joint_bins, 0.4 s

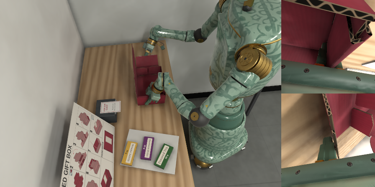R joints 23 15 1 83 76 -88 23, 549 -231 29, 43 54 -72, -10 82 56, 0. L joints 45 25 -66 96 48 -98 98, 512 122 25, 48 6 -88, -11 99 1, 8. Torso joints 358. Base. Camera 414 914 1099, 10 -62 -78, -99 -6 -8

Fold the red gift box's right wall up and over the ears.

128 120 135 137 165 116 148 96 128 128 128 128 128 128 128 0 128 128 128 128
